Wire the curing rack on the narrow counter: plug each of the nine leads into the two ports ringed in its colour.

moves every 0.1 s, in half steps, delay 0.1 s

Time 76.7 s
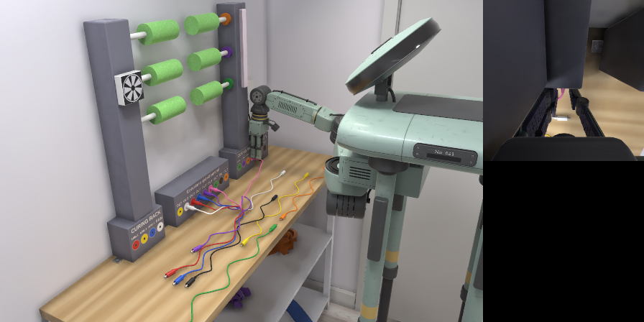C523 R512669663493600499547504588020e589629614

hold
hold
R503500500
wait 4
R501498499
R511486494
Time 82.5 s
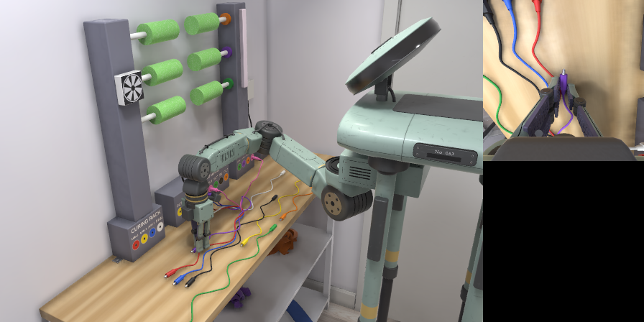C523 R464682523499600499429500571012e518627596

hold
hold
hold
R500478500e504480496
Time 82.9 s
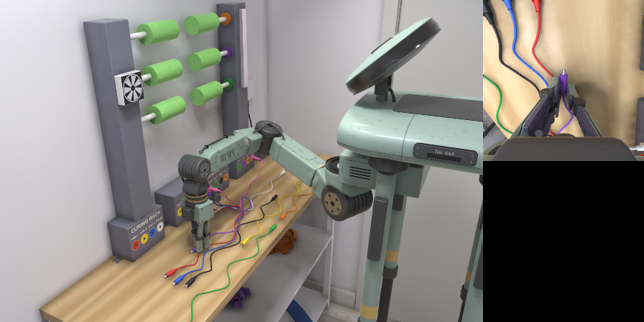C523 R464682523499600499430500571012e518627596

R500452503501502501500
R506424514504510501500
R514414532506518500500
R524430559507524501500e551456516
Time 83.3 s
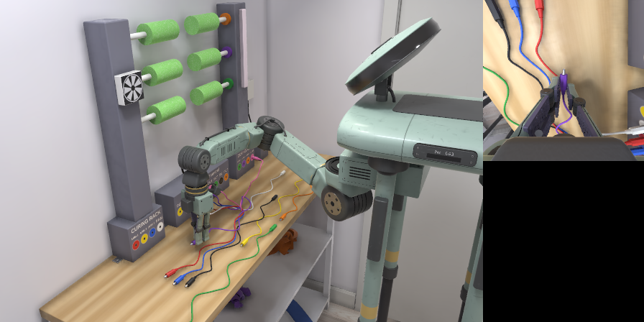C523 R464673524499600500431499573012e520622595

R535458583508530500500e570468531
R543482602510532501500e582482539
R546494608510532501500e587492542
R546500608511532500500e587494536
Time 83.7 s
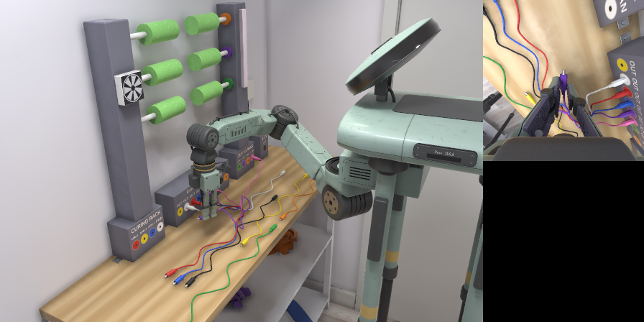C523 R471663539498600506447494585012e533615601

R547500611510532498500e590496530
R544500608510532498500e587498525
R547500611511532500500e588498521
R547500611511532500500e587498516
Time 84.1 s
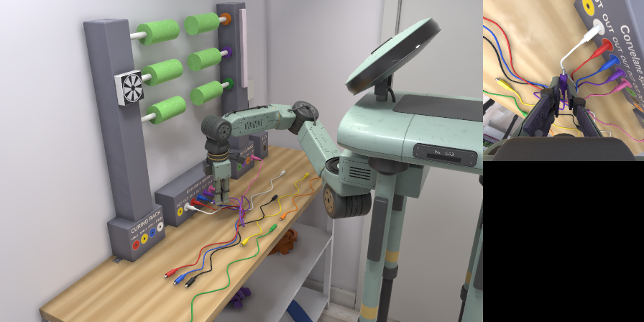C523 R480663562500599512467488594012e551615608

R545500606510530501500e581502511
R545502609510532501500e579502507
R548502612511532500500e576502504
R546500608511532500500e566500500
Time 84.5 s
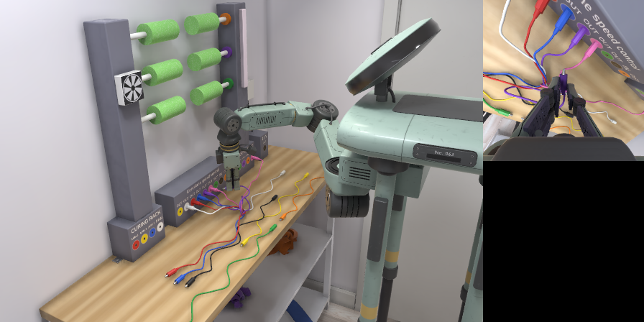C523 R489663584503598519489482598012e569615611

R545500609511532500500e562502499
R547500611511532503500e558502494
R547500611511532503500e552504495
R547498611513532501500e545502493
